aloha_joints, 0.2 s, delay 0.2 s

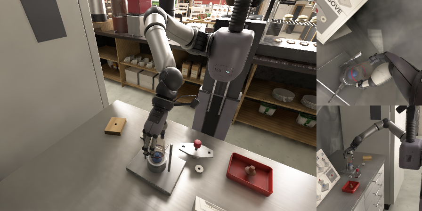R joints 122 27 45 90 83 43 -111, 608 -86 125, 0 0 -100, 100 -1 0, 64, tips 12 1 105, 20 77 106, 5 78 106, -8 34 55. Torso joints 781. Base. Camera 888 68 510, -71 -38 -59, -48 87 2
[2.131, 0.470, 0.784, 1.575, 1.444, 0.757, -1.943, 0.79, 0.012, 0.001, 0.105, 0.020, 0.077, 0.106, 0.005, 0.078, 0.106, -0.008, 0.034, 0.055, 0.781, 0.000, 0.000, 0.000]

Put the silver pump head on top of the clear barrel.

[2.224, 0.504, 0.812, 1.624, 1.496, 0.816, -1.926, 0.80, 0.012, 0.001, 0.105, 0.020, 0.077, 0.106, 0.005, 0.078, 0.106, -0.008, 0.034, 0.055, 0.781, 0.000, 0.000, 0.000]
